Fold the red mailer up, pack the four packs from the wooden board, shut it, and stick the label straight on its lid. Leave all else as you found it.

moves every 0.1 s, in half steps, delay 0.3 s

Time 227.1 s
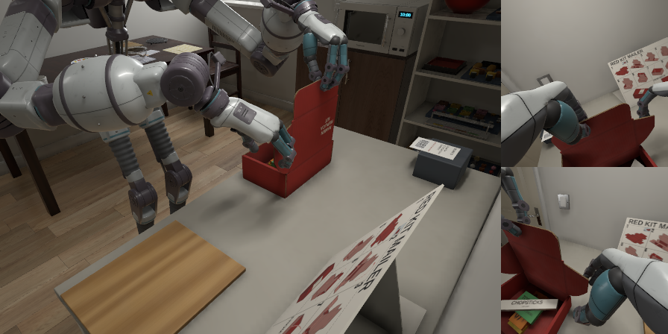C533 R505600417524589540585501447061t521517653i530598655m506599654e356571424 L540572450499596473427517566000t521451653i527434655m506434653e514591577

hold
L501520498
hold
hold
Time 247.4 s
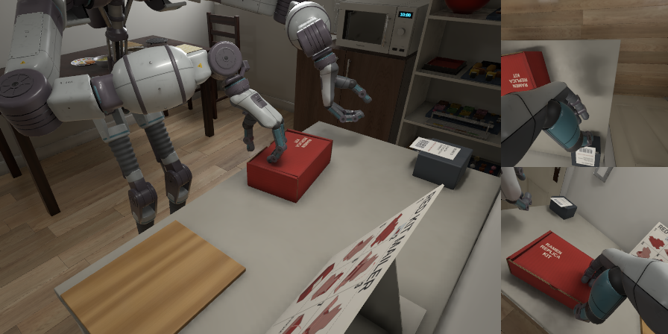C533 R503618449494600505584508446050t522523653i530593654m506593655e373573427 L583608493590535475539409513027t522466653i530418654m506418654e537556615

L543528466504534476500
L543528466502534475500
L543532466502534475500
L545536466504532476500
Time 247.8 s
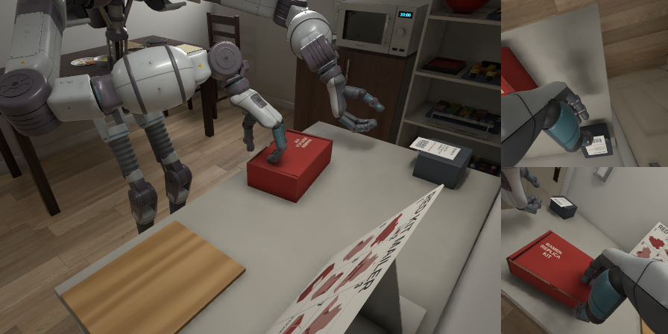C533 R502618449494600505584508446050t522523653i530593654m506593655e373573427 L590611486588522457526404504027t522466653i530418654m506418654e536557614

L551548460502526480500
L552556456501520485500
L536542467
L517520487501504498500
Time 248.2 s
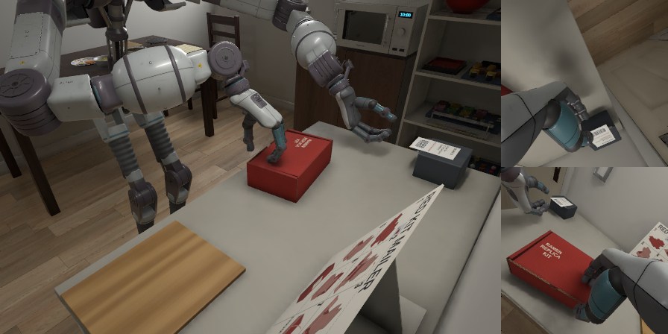C533 R502618449494600505584508446050t522523653i530593654m506593655e373573427 L599617478578509439509400497027t522466653i530418654m506418654e536560613

Rm500501500
Ri500507502
hold
hold
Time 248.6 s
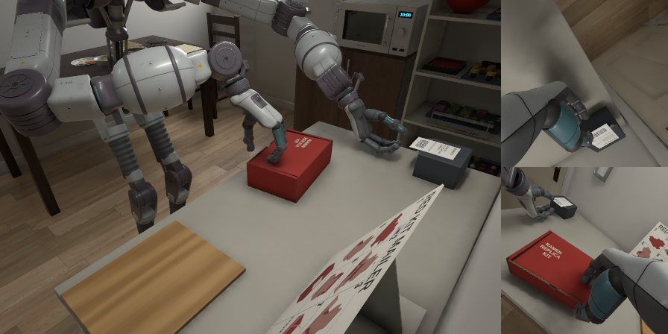C533 R502618449494600505584508446050t522523653i530593654m506593655e373573427 L605622473574505433504400497027t522466653i530418654m506418654e535563608

L503508497
L504510495
Ri501507501
hold
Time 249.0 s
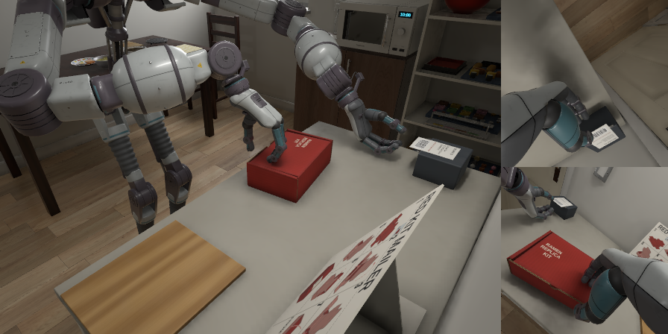C533 R502618449494600505584508446050t522523653i530593655m506594655e373573427 L604622473574505433504400497027t522466653i530418654m506418654e535563608

L505504497
hold
R500524500t500502500i501501500m500498500
R501504496502490507500t500505500i500495500m500495500 L514502490
R501480490502480507500t500508500i500494500m500492500 L526500479
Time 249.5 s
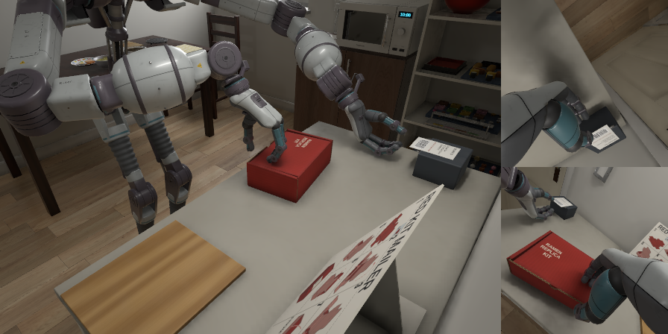C533 R502618449494600505584508446050t522523653i530593655m506594655e373573427 L605623473574505433504400497027t522466653i530418654m506418654e534563607

R504470480501468504500t500505500i500494500m500495500 L534498473
R507472473500462500500t500504500i500494500m500495500 L530498474
R504488470503460499500t500504500i500495500m500496500 L528502478
R504496468503460499500t500501500i500498500m500499500 L525504475t500499500
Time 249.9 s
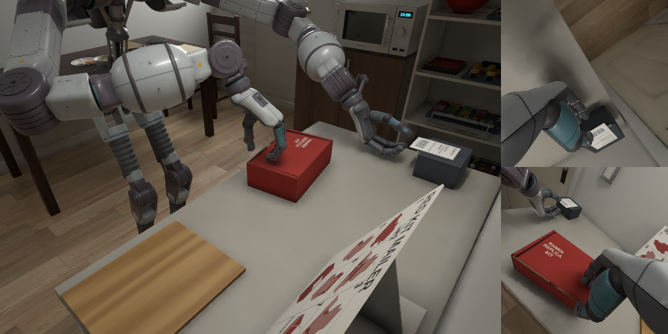C533 R503615448491599505588510454039t522528653i530588655m506588655e373571426 L608623470574505433504400497027t522466653i530418654m506418654e535563605

R507496465503458497500t500506499i500495499m500498499e490480491 L518504483t500495500i500504500m500504500
R509498467503458497500t500501500i500499500m500499500
R507498466501460496500t500503499i500497499 L501506503t500495500i500504500m500504500
R505498470501460498500t499499500i500501500 Lt500496500i500504500m500504500
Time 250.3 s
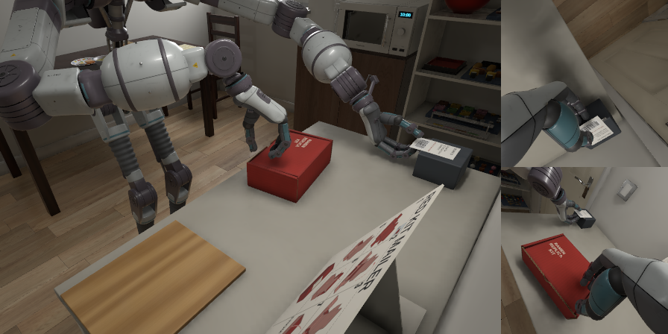C533 R504612442491600502598510481032t522532653i530584655m506584655e371567424 L614622465574505433504400497026t522465653i530418654m506418654e534562598

R504498468501458498500 Lt500496500i500504500m500504500
R506498468503458499500 Lt500496500i500504500m500504500
R507500466503460499500 Lt500496500i500504500m500504500
R507498466501460496500 Lt499495500i500504500m500504500
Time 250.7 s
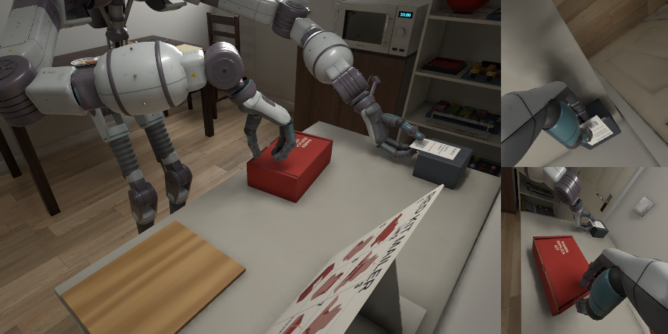C533 R505611435492600500599508511028t522534653i530582654m506583654e371564423 L615623465574505433504400497015t522459653i530424654m506424654e534562596

R506496468501458496500 L500502500t499495500i500504500m500504500
R505498470501458498500 Lt500495500i500505500m500504500
R506498468501458498500 Lt500495500i500505500m500504500
R507498466501460498500e544484508 L500502500i500505500m500504500
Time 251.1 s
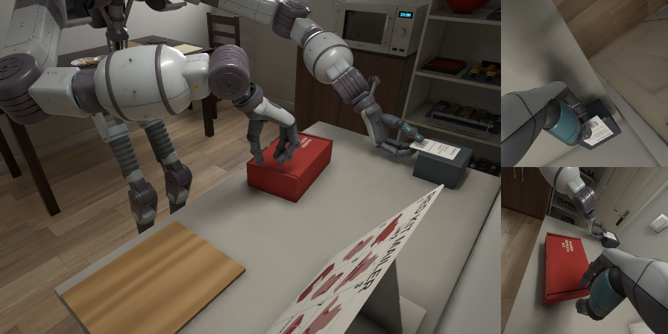C533 R506610427494600499590506542029t521533653i530582654m506583654e376563424 L615623465574505433504400497004t521453653i530429655m506429654e534562596

R506498468500460500500 L496486505t500498499i500501499m500499500
R507496466500458500500 L491466510t501493497i500504498m500500499
R506498468501458498500 L481458519t501488495i499508496m500502498
R505496470501460498500 L470460526t501487495i499508497m500505498
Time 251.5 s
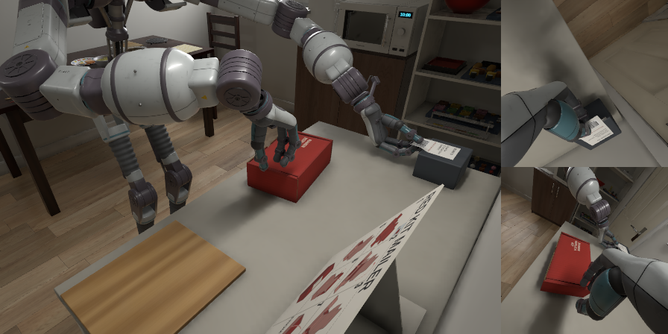C533 R508610421496600498577504564029t521533653i530582654m506583654e382562425 L614623465575505434504400497000t521451654i530433655m506433654e534562596

R502496482498474499500 L472458527t501489496m500504498e510476541
L472462522t502488496m501505498e509476537
R501502498 L482476515
hold
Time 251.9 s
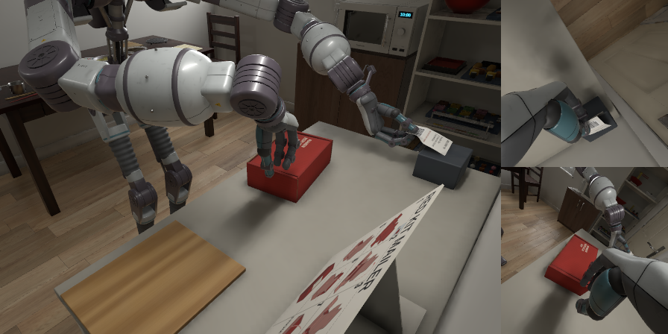C533 R509608415498600498555503583029t521533653i530582654m506583654e393558428 L610614469574505433504400497000t521449652i529433654m506432654e536559603

L500500500t501491497i500506498m500503499
Lt501493498i500505499
R500502500
L500500500
